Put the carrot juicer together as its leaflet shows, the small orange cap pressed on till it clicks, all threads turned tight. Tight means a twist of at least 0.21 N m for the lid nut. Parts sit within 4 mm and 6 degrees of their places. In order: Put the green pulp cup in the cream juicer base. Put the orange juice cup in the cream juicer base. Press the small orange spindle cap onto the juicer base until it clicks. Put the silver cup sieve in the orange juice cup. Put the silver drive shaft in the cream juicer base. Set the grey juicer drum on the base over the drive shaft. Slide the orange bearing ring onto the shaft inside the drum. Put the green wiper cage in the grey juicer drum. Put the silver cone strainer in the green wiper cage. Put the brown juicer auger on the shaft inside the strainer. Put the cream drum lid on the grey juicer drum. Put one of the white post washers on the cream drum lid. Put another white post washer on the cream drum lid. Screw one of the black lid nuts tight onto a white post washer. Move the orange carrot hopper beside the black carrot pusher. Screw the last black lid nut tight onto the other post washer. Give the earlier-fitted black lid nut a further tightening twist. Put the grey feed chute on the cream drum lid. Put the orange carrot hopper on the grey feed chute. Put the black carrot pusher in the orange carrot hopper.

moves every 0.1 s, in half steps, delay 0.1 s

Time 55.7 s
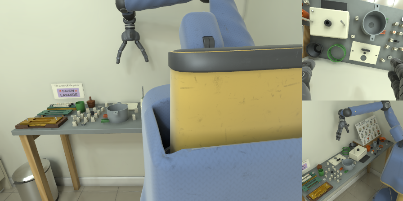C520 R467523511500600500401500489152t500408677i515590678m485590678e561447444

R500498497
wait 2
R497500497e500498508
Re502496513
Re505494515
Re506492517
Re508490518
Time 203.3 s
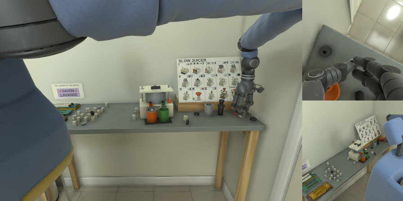C520 R619593451499600500407499462000t500491676i515510678m485510677e591470351

R436468525
R417460535
R405454541
R404456540
R404456540e485484535
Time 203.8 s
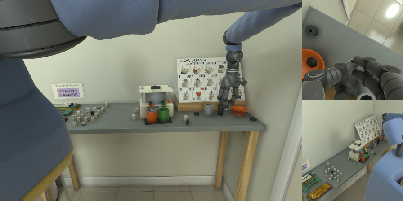C520 R600584459500600500407500462000t500491676i515510678m485510677e590467354

R404454540e481478542
R403454538500500503500e479478543
R401454540
R404456540
R403454541e470468551
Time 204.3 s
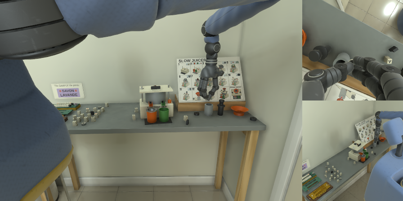C520 R575573470499600500407499462000t500491676i515510678m485510677e585461363

R404454540e463454555
R403452541e463458553
R403454541e464474554
R403456538e463476553
R404456540e453456554
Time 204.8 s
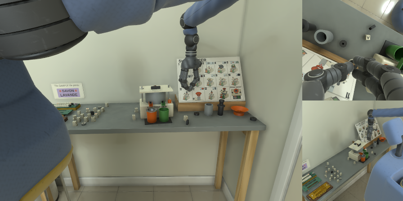C520 R550562481499600500407499462000t500491676i515510678m485510677e576451376

R404456540e449456556
R404460540e451472556
R407468537e457486550
R426478530501500501500e465492541
R449486521
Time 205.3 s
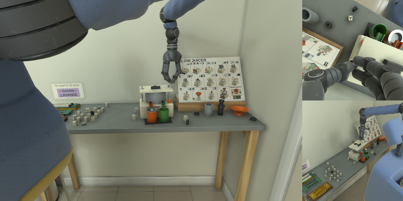C520 R526553491499600500407499462000t500491676i515510678m485510677e564442390

R473492508
R489496500
hold
hold
R501500487
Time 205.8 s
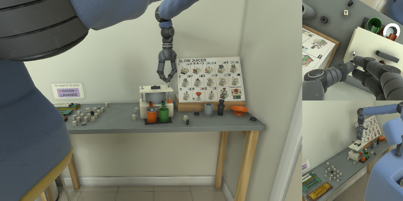C520 R521552493499600501407499462000t500491676i515510678m485510677e561441393

R505502474
R506508473500502500500
R505510480
R501514490
R498512496
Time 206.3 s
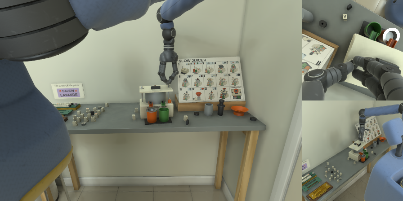C520 R523554488498600501407499463000t500491676i515510678m485510677e564442390

hold
hold
hold
hold
hold
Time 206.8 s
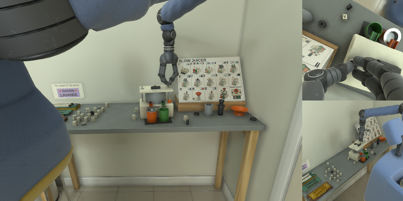C520 R523556488498600500407499463000t500491676i515510678m485510677e564443390

Rt500507496i500494497m500495497
Rt500498499i500502499m500502499
Rt500492501i500507501m500507501
Rt500490501i500508501m500508501
hold
Rt500497500i500503500
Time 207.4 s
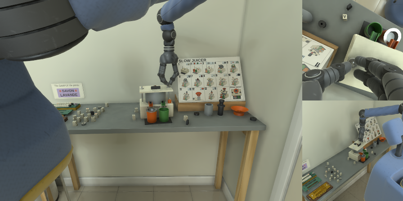C520 R523556488498600500407499463007t500485676i515515678m485515678e564443390

Rm500501500
R499494499
R506480497500498500500
R517466494500496500500t500495500i500505500m500505500
R547470484500490500500t500488500i500512500m500512500e515488475
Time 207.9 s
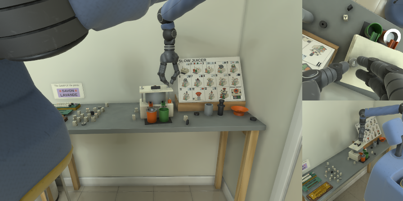C520 R524554488498600500407499462014t500481676i515518678m485518678e564442389

R577492475500484500500e524498465
R587530474500482500500
R578562477500482497500
R570582480500484497500
R563584482501486499500
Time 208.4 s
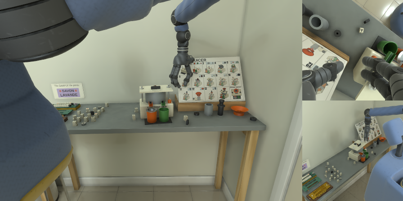C520 R543560483499600500414499449037t500470676i515529678m485529678e571444381

R560586479501488499500e519542491
R560584482501488499500
R560584482501486499500e521560492
R557582482501488499500e525574488
R543566485501492499500e517560494
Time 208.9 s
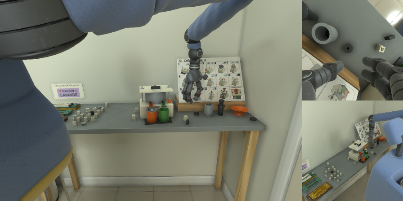C520 R560583479499600500421499439037t500469676i515529678m485529678e576456378

R525544490501494499500
R510520495
hold
hold
hold
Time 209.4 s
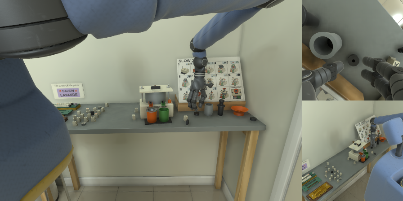C520 R565592477499600500423499437037t500469676i515529678m485529678e579464377

R499510499
R497524500
R497534500499500499500
R499534499
R497528497
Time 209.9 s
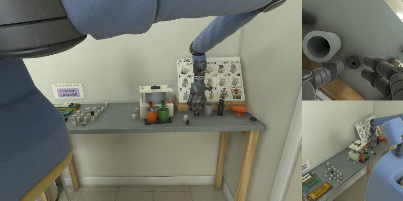C520 R565598477500600499423499437037t500469676i515529678m485529678e578466378

R497516497
R497506497
hold
hold
R497496500t500503500i500496500m500496500
Rt500504500i500495500
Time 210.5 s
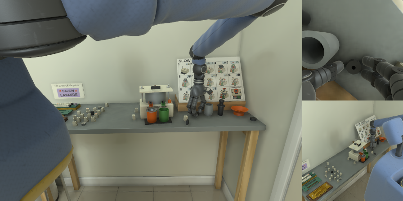C520 R566602477500600500423500437037t500469676i515529678m485529678e578469379

Rt500504500m500496500
Rt500504500i500495500m500496500
Rt500504500i500495500m500496500
Rt500504500i500495500m500496500
Rt500499500i500499500m500496500
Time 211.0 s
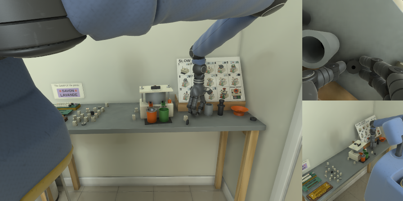C520 R566602477500600500423500437026t500475676i515523678m485524678e578469379

Ri500501500m500496500
Rm500495500
Rt500501500i500499500m500501500
Rt500506499i500495499m500497499
Rt500509498i500492498m500496498
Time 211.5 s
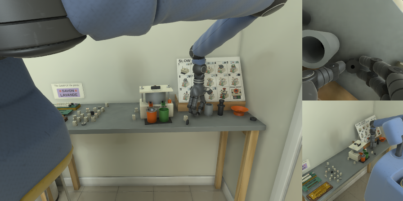C520 R566602477500600500423500437024t500474676i515523678m485519678e578469379

R497494497
R497488497t500508497i500492497m500494498
R499478499t500509497i500491497m500493498
R499466499t500510496i500490496
R497460500t500512496i500489496m500492497
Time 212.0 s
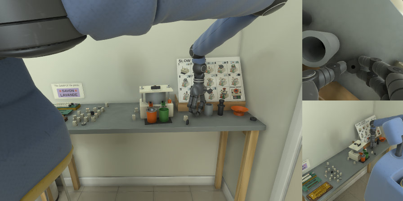C520 R566600477500600500423500437020t500477676i515521678m485518677e578468379

R497464500e497484500
R499472499i500489497m500491497
R497484497
R497492497t500513495i500488496
hold
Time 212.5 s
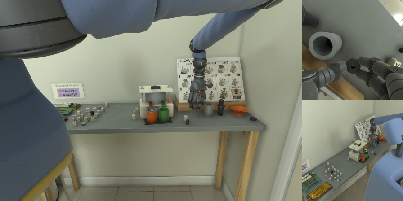C520 R565593477500600500423500437020t500477676i515521678m485518677e578464377

Rm500491497
R496492499t500514495i500487496m500490497
R492476500
R483458501
R463434502t500515494i500487495
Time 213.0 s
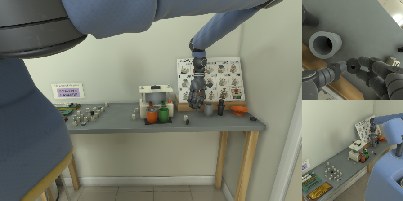C520 R565592477500600500423500437019t500477676i515521678m485518677e578463377

R442420504500498500500i500486495m500489496
R429408506t500516494e484456512
R427408506e479454516
R428404507e478456518
R428408507497498500500e477462519
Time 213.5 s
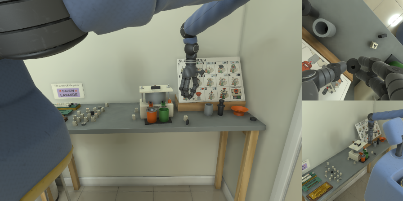C520 R551572479500600500423500436019t500477676i515520678m485518677e576453377

R421418506e471460525
R410432507e460440529
R399444510e456446536
R393458510499498501500e456464542
R389474509499498501500e460484547
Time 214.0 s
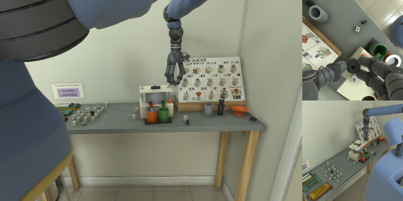C520 R530552481500600500424500435019t500477676i515520678m485518677e568439383

R387482511e458490549
R386490509499498501500e457496553
R387496511e454498553
R389508509500498500500
R393516507500498500500
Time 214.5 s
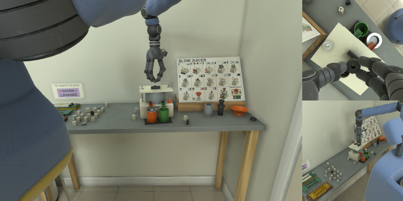C520 R501549483500600499425499434019t500477676i515520678m485518677e556434395

R415516506
R444512505
R470508500
hold
hold
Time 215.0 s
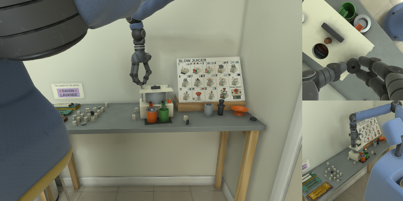C520 R482553485500600498425499433019t500477676i515520678m485518677e547437405

hold
R497502500500498503500
R497510500499498504500
R499514499
R499512499
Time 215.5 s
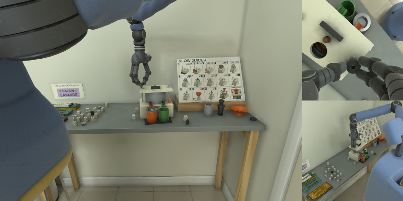C520 R482554485498600498426498433019t500477676i515520678m485518677e548438405

hold
R496500499
hold
hold
R496498499500524500500e501506501
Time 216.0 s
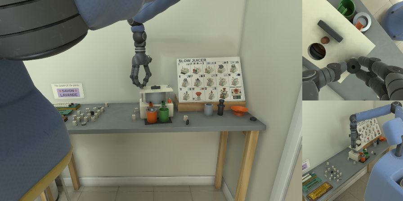C520 R482556485498600498426497433018t500478676i515520678m485517677e548439405

R497498500500548500500
R499498499500560500500e501500499
R499498499500558500500t500511496i500489496m500492497e497486497
R497498500501538499500t500504499i500496499m500497499
Rt500499500i500501500m500501500
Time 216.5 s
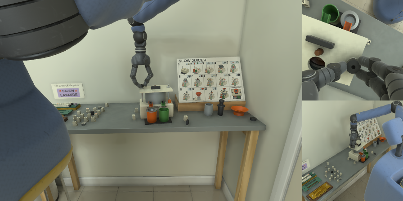C520 R482556485497600498405497468019t500478676i515520678m485517677e549438404

Rt500498500i500502500m500502500
Rt500497500i500503500m500503500
Rm500503500
Ri500502500
Rt500501500
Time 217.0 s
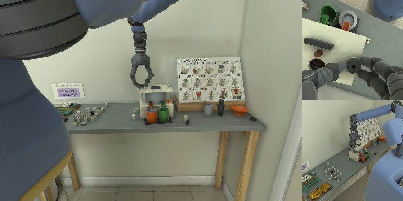C520 R482556485498600499405498470026t500474676i515524678m485521677e548438404

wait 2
R480498507501500499500
R468496511501502496500
R479496484501502496500
R504498452t500504499e524494473
R531498455t500507498e534500466
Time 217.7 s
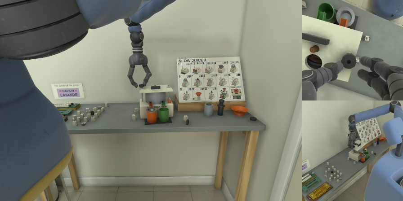C520 R479556486500600500404500471031t500469677i515525678m485522678e546437406

R538496488t500510497
R520498535
R493502558t500501500m500494499
R466502542t500498501m500489498
R458500505i500495499m500494498
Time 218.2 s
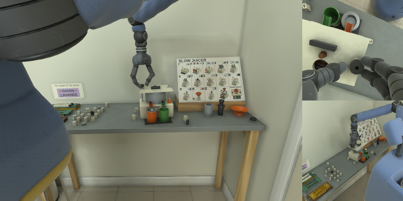C520 R484556487499600500404499471028t500477675i515529679m485526678e547437405

R477498463i500494499m500499499e508496491
R506494437t500499500i500499499m500504500
R530496452
R536498490t500507498i500501500
R517500537
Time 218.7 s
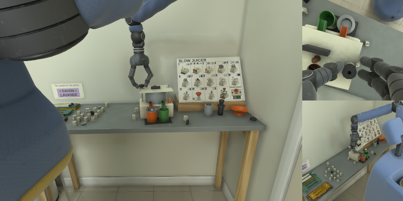C520 R483556481500600500404500471029t500472677i515524678m485523677e550437402

R491502560t500501500
R465500541t500499500m500492498
R458496505501500499500m500496499e477498519
R477496460i500495499m500499500e508496491
R506494437t500499501i500499500m500501501e534498469
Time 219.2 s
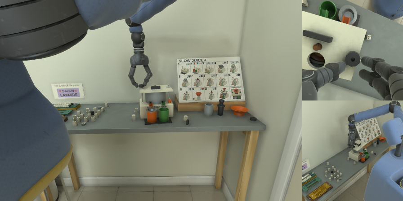C520 R480557488500600499404500471028t500474676i515526678m485524677e545437407

R529496453e538504467
R536498493t500507499
R517500537t500503499
R491502560t500501500
R465500541m500493498
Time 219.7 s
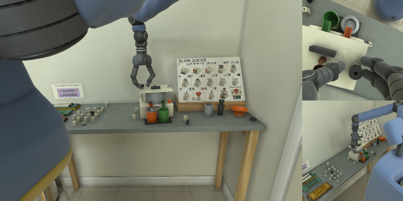C520 R485556483499600500404500471032t500474676i515525678m485531680e550437403

R458496505t500499500
R477496460i500496499m500499500e509498490
R506496437e533496467
R532496453t500504499
R538496491t500507499
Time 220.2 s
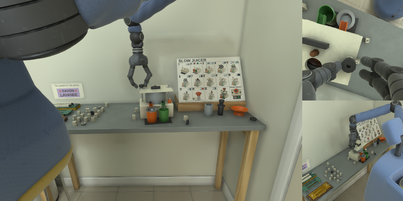C520 R481557483500600500404500471035t500468677i515526678m485525678e548437404

R519498536t500503500
R491502560t500501500m500497499
R465502541m500492498
R456498506t500499500m500496499
R476496461i500495499m500499500e508496491
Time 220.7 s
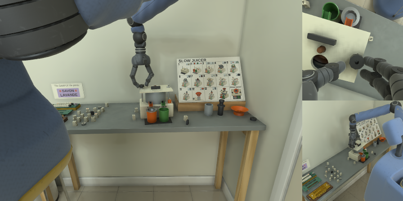C520 R482557489500600499404500471031t500474677i515529679m485526678e546438407

R506494437i500499500e533496467
R532496453t500504499e537502466
R538496491t500507498
R517498537t500503499
R490502558t500501500
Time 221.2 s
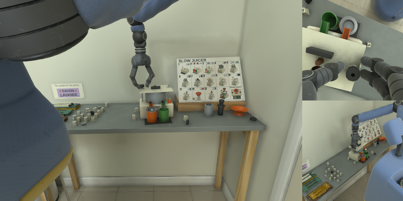C520 R485556481500600501404500471032t500473677i515525678m485529679e551437402

R465500541m500493498
R458496505t500499500
R477496460i500495499m500499500e508498491
R506496437i500498499e534500469
R531498455t500505499e534502469
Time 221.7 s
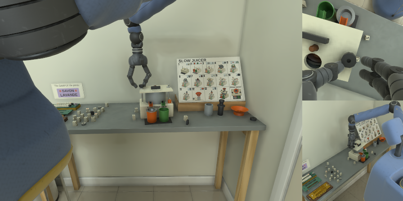C520 R479557486500600500404500471034t500469677i515526678m485525678e546437406

R538498494t500507499
R517498537t500503500i500501500
R490500558
R465500541t500499500m500493498
R458498505
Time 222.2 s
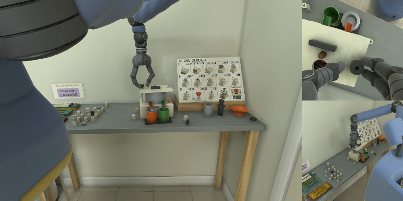C520 R484557487500600500404499471032t500474677i515529678m485528679e547438405

R477496460i500496500
R506494437m500501500e534500469
R532496453t500505499m500501500e535500467
R538496491t500507499
R517498537
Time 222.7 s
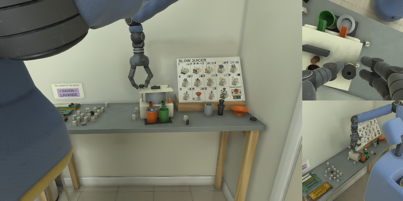C520 R483557480500600501404500471032t500471677i515526678m485526678e550437402

R490500561t500501500m500496500
R465500541t500499500m500492499
R458498505m500496499
R477498460i500496498e509498490
R506496437i500499499m500501500e533496467
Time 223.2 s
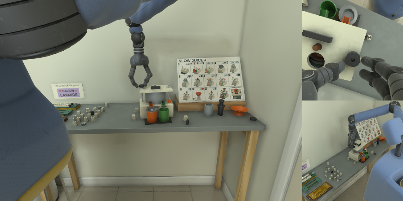C520 R480557488500600499404500471030t500473677i515527679m485525678e545438408

R532496453m500501500
R538496491t500507498
R517498537t500503499
R493500558t500501500
R480500531m500492499
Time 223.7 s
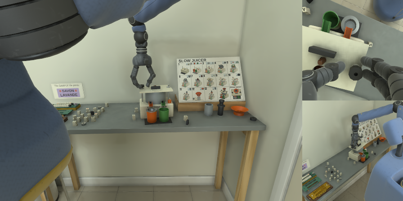C520 R485557483499600500404500471032t500474676i515525678m485532679e550438403

R485498489m500496500
R493496472i500494499m500499500
hold
Ri500499500
hold
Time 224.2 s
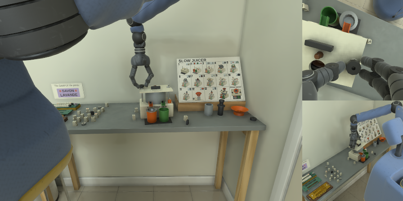C520 R483557484500600500404500471029t500473676i515526678m485525678e549438404

hold
hold
R482498511e482500516
R468496517e473498524
R478496488
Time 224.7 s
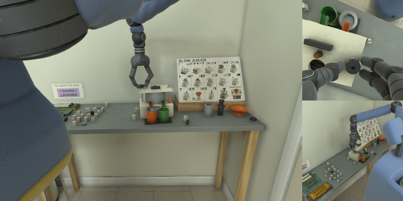C520 R482557486500600500404500471029t500473677i515525678m485525678e547438406

R502496453
R531498455
R539496487t500508498
R520496535
R490500558t500501500e462504538
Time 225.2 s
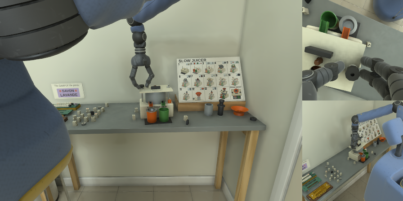C520 R484557481500600501404500471031t500473677i515525678m485528679e551438402

R465500541t500499500m500493498
R456498506
R477498460i500496499m500499500
R506496437
R532496453
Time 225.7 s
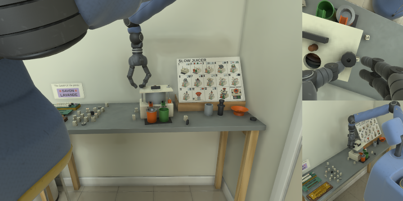C520 R479557487500600500404500471034t500469677i515526678m485525678e546438407

R536496490t500507499
R517498537t500503500e486502515
R488500560t500501500
R465500541m500493498
R458498505t500499500m500497499
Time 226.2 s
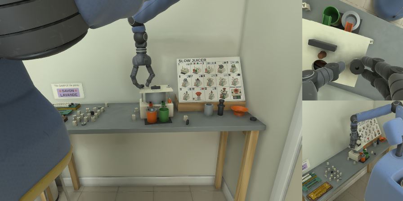C520 R484557487500600500404499471033t500474677i515530679m485528679e547438406

R477496460
R506494437
R532496453
R538498491t500507498e518504484
R517498537t500503499
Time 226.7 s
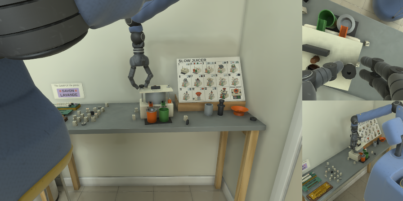C520 R483557481500600501404500471032t500471677i515526678m485525678e551438403

R488500560t500501500
R465500541m500493499
R458498505
R477496460m500499500
R506496437e531496469
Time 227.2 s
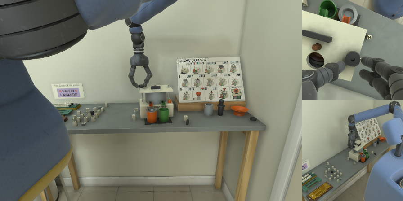C520 R480557488500600500404500471030t500473676i515526678m485525678e545438408

R532498453e535502467
R536496493t500507498e519506485
R517496537t500503499e489508515
R491500560t500501500
R465500541t500499500
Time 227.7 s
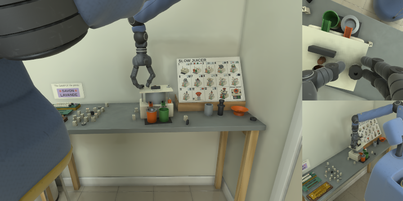C520 R485557483500600500404500471032t500474676i515525678m485531679e550438403

R458498505
R477496460
R506496437
R531496455e534502469
R536496493t500507499e518502484
